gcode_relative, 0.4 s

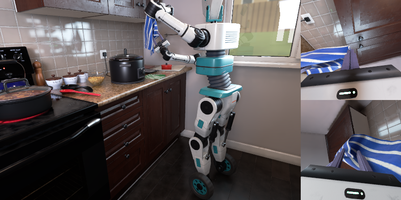R 584 74 1263, 72 -19 66, 65 50 -57, 50. L 595 110 1438, 98 -18 9, -10 -7 99, 2. Base. Camera -672 1284 1226, 71 -64 -31, -67 -74 -3

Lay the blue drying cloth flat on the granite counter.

T1 G91 G1 X-0.6 Y4.4 Z2.8 A0.0 B0.0 C0.0 S40.0
T2 G91 G1 X0.0 Y0.0 Z0.0 A0.0 B0.0 C0.0 S0.0
